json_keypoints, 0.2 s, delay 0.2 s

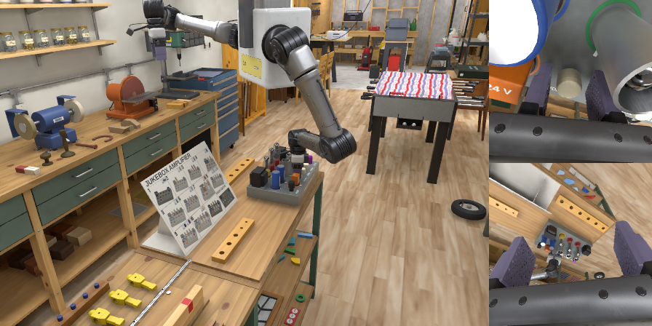R 415 -170 627, 0 0 -100, 0 -100 0, 94. L -111 46 97, 0 0 -100, -50 -87 0, 42. Base. Camera 624 1345 808, -32 -86 -41, -93 36 -2
{"right": {"points": [415.3, -170.3, 747.2, 415.2, -113.2, 627.2, 415.2, -227.2, 627.2]}, "left": {"points": [-110.9, 46.3, 216.7, -126.7, 19.4, 96.7, -95.7, 73.5, 96.7]}, "base": [0.0, 0.0, 0.000]}

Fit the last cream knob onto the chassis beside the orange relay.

{"right": {"points": [415.5, -170.3, 747.1, 415.4, -113.3, 627.1, 415.4, -227.3, 627.1]}, "left": {"points": [-110.5, 45.5, 284.4, -136.3, 1.5, 164.4, -85.4, 90.3, 164.5]}, "base": [0.1, 0.1, 0.000]}
